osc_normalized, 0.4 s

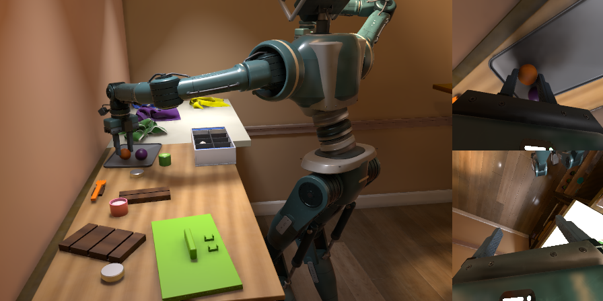R 296 -293 1160, 0 0 -100, 0 100 0, 110. L 495 492 894, 0 0 -100, 5 -100 0, 38. Base. Camera -722 1138 1332, 69 -65 -32, -69 -72 -2

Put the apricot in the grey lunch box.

[0.000, 0.000, 0.000, 0.000, 0.000, 0.000, -1.00, 0.000, 0.000, 0.063, 0.000, 0.000, 0.000, 0.37, 0.000, 0.000, 0.000]
